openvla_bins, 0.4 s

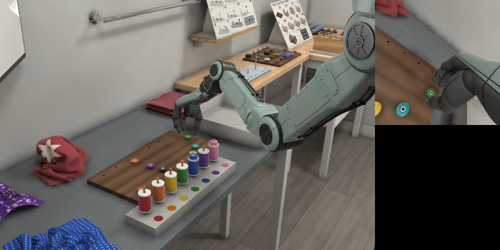R 1 14 1530, -1 91 41, -82 -24 52, 36, tips 19 28 149, 31 84 150, 8 84 150, -13 48 80. Base. Camera 701, 1 -91 -41

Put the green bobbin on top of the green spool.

128 142 134 128 128 128 59 128 132 128 128 124 128 128 124 128 128 128 128 128 128 128
